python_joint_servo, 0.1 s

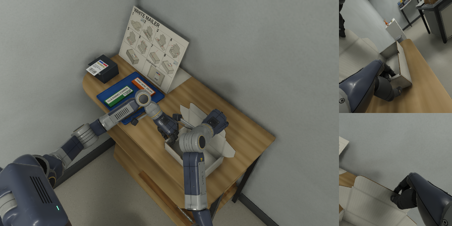R joints 16 88 -56 71 39 -68 49, 700 -42 1100, 42 23 -88, 91 -1 42, 0, tips 15 41 124, 16 53 125, 6 43 67, -10 40 60, -21 40 54. L joints 24 67 -45 56 87 -85 -62, 605 103 895, 6 -19 -98, -16 97 -19, 11, tips 15 -28 124, 15 -65 126, 6 -42 73, -10 -40 66, -21 -39 60. Torso joints 475. Base. Camera 138 -393 2019, 41 43 -80, 73 -68 0
right.servo_j([0.286, 1.535, -0.985, 1.236, 0.673, -1.189, 0.857])
right.gripper.move(0.000)
right.move_thumb(0.015, 0.041, 0.124)
right.move_index(0.016, 0.053, 0.125)
right.move_middle(0.006, 0.043, 0.067)
right.move_ring(-0.010, 0.040, 0.060)
right.move_little(-0.021, 0.040, 0.054)
left.servo_j([0.424, 1.177, -0.794, 0.970, 1.512, -1.484, -1.076])
left.gripper.move(0.011)
left.move_thumb(0.015, -0.028, 0.124)
left.move_index(0.015, -0.065, 0.126)
left.move_middle(0.006, -0.042, 0.073)
left.move_ring(-0.010, -0.040, 0.066)
left.move_little(-0.021, -0.039, 0.060)
torso.move(0.475)
base.move(0.000, 0.000, 0.000)

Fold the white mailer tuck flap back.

right.servo_j([0.313, 1.500, -0.998, 1.306, 0.609, -1.157, 0.898])
right.move_thumb(0.019, 0.071, 0.108)
right.move_index(0.023, 0.021, 0.107)
right.move_middle(0.006, 0.043, 0.065)
right.move_ring(-0.010, 0.041, 0.057)
right.move_little(-0.021, 0.041, 0.052)
left.servo_j([0.408, 1.170, -0.806, 0.932, 1.504, -1.482, -1.089])
left.move_middle(0.006, -0.045, 0.084)
left.move_ring(-0.010, -0.040, 0.065)
torso.move(0.474)
